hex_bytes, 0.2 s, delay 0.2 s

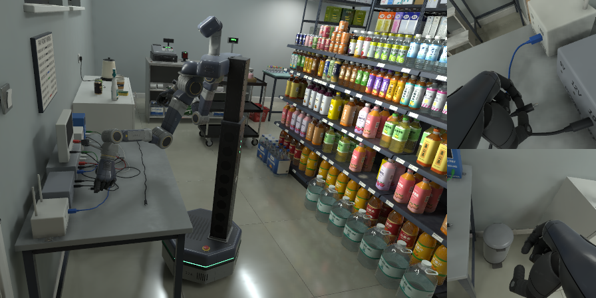R -360 592 2162, -9 94 -33, -97 0 25, 10, tips 17 29 106, 17 65 108, 7 44 74, -10 40 66, -22 39 60. L -466 714 1187, -34 94 2, -38 -15 91, 0, tips 19 -35 106, 20 -56 108, 6 -46 62, -11 -43 55, -22 -42 50. Base. Camera 752, 4 37 93, 99 -10 0

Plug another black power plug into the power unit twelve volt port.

7FC7FE7FF800800800E468008008008008008008008008008008008008008008008877F784D7EC7DB82EFFF800800800800800800800800800800800800800800800800800800
